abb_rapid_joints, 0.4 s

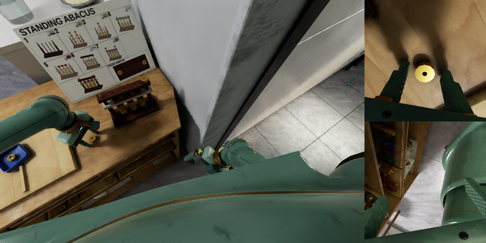R joints -15 29 -27 115 60 -69 85, 238 -107 677, 9 56 -82, -63 -61 -48, 110. L joints 57 52 -77 102 88 -90 135, 434 276 757, 0 0 -100, -85 53 0, 46. Torso joints 308. Camera 139 -16 1323, 44 -11 -89, -25 -97 0
T_ROB_R: MoveAbsJ [-14.7,28.7,-27.2,115.4,60.2,-69.4,84.9], vmax, fine, tool0;
T_ROB_R: g_MoveTo 110.0;
T_ROB_L: MoveAbsJ [57.0,52.3,-76.9,101.5,87.9,-89.8,134.7], vmax, fine, tool0;
T_ROB_L: g_MoveTo 46.0;
Set_torso [308.1];

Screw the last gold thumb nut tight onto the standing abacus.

T_ROB_L: MoveAbsJ [57.1,52.2,-76.9,101.4,87.9,-89.8,134.7], vmax, fine, tool0;
T_ROB_L: g_MoveTo 0.3;
